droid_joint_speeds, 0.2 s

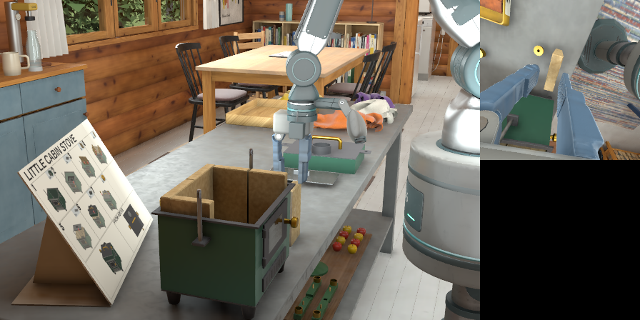R joints 1 28 133 -1 18 -73, 417 -10 160, 0 -1 -100, -96 29 -1, 36. Torso joints 241. Base. Camera 479 1291 590, 5 -96 -29, -100 -5 0

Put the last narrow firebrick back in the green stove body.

[0.00, 0.19, -0.03, -0.01, -0.16, 0.02, 0.59, 0.000, 0.000, 0.000, 0.00]
